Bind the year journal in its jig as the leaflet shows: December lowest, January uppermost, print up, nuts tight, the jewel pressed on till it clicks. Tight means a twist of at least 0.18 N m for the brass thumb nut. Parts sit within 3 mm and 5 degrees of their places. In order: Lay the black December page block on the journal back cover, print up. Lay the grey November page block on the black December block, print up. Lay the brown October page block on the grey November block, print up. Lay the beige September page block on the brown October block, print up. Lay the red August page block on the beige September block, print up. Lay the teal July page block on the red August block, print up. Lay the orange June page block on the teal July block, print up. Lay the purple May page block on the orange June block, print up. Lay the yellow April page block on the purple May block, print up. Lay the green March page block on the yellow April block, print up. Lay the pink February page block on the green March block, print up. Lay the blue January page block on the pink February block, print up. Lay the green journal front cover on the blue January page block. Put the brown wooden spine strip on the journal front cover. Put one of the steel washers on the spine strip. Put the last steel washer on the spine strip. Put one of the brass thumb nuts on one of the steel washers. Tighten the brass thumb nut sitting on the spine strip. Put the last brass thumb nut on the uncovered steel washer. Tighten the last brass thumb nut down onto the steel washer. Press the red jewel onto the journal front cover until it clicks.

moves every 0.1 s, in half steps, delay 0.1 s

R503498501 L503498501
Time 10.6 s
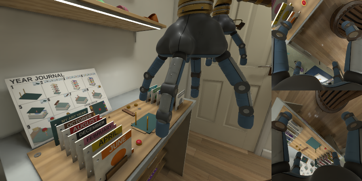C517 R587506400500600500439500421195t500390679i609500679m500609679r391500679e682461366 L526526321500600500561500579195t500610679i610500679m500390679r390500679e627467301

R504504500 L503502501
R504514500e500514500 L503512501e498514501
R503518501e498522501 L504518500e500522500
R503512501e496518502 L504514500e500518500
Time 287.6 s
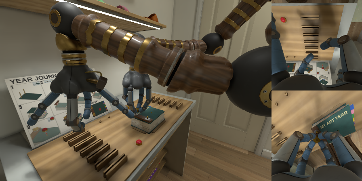C517 R500560388500600500591500459019t500481679i520500678m500520679r480500678e597487425 L458549340500600499511499401038t500529663i646500658m500471663r354500657e551508302

R499504512500442500500
R498502510498442501500
R499502507497454499500
R501502506500466500500
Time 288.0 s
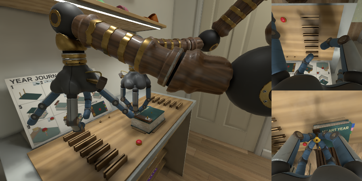C517 R499561390500600500600500500019t500481679i520500678m500520679r480500678e595483430 L458549340500600499511499401038t500529663i646500658m500471663r354500657e551508302

R504502503500480500500
R503504501
R502508499
R502508499
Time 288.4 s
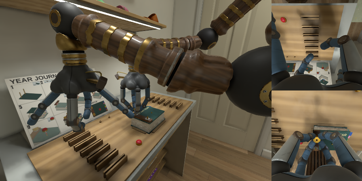C517 R499562391501600500599499517019t500481679i520500678m500520679r480500678e594481431 L458549340500600499511499401038t500529663i646500658m500471663r354500657e551508302

R502508499
R504508500
R504504500
hold
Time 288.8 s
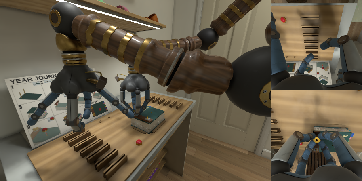C517 R499564391501600500599499517019t500481679i520500678m500520679r480500678e594481431 L458549340500600499511499401038t500529663i646500658m500471663r354500657e551508302

hold
R503502501500514500500
R503502501500534500500
R502502499500566500500
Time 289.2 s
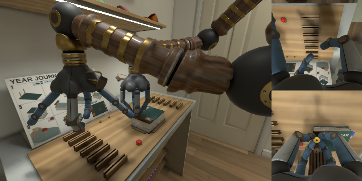C517 R499564391501600500600499509019t500481679i520500678m500520679r480500678e594482430 L458549340500600499511499401038t500529663i646500658m500471663r354500657e551508302

R502502499500594500500
R504502498501608502500
R504502498503610501500
R504502498502610499500
